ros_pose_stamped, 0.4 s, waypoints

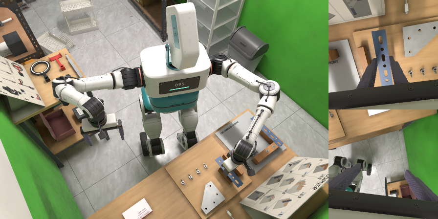R 350 -381 296, 0 0 -100, 0 -100 0, 128. L 545 163 103, 0 0 -100, 37 -93 0, 35. Base. Camera 880 -246 1312, -52 12 -84, 22 98 1
right_pose: {position: {x: 0.3497, y: -0.3805, z: 0.2959}, orientation: {x: -1.000, y: 0.000, z: 0.000, w: 0.000}}
right_gripper: {position: 0.1280}
left_pose: {position: {x: 0.5446, y: 0.1631, z: 0.1030}, orientation: {x: 0.982, y: 0.189, z: 0.001, w: 0.001}}
left_gripper: {position: 0.0354}
base: {forward: 0.0000, left: 0.0000, turn_left: 0.000}

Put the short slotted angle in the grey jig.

right_pose: {position: {x: 0.3495, y: -0.3804, z: 0.2960}, orientation: {x: -1.000, y: 0.000, z: 0.000, w: 0.000}}
left_pose: {position: {x: 0.5300, y: 0.2214, z: 0.1345}, orientation: {x: 1.000, y: 0.002, z: -0.002, w: 0.001}}
left_gripper: {position: 0.0000}
